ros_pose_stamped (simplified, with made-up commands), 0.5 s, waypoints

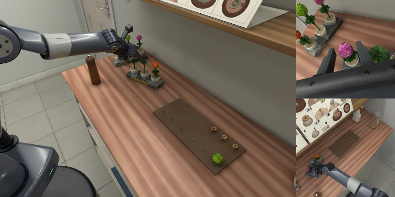R 404 594 128, 14 75 -65, 98 -17 1, 46. Base. Camera 653 -194 568, -17 73 -66, 98 19 -4
pose: {position: {x: 0.4044, y: 0.5941, z: 0.1276}, orientation: {x: -0.694, y: -0.584, z: -0.324, w: 0.269}}
gripper: {position: 0.0462}
base: {forward: 0.0000, left: 0.0000, turn_left: 0.000}

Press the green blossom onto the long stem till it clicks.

pose: {position: {x: 0.4030, y: 0.5842, z: 0.1538}, orientation: {x: -0.698, y: -0.579, z: -0.326, w: 0.266}}
